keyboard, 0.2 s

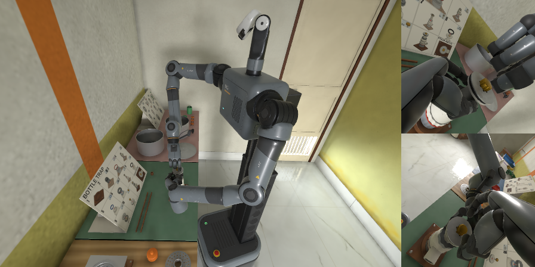R -102 705 743, -1 100 0, 12 0 -99, 21, tips 18 21 107, 26 73 109, 6 44 74, -13 40 67. L -100 766 743, 37 17 92, 92 -20 -33, 12, tips 17 -26 123, 25 -66 125, 6 -45 63, -14 -43 57. Base. Camera 930, 2 54 84, 100 -4 0

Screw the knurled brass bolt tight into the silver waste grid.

R> d1 s1 q19 x4 thumb 0 2 -2 index 0 -4 -3 middle 0 0 -3 ring 0 0 -2 L> x12
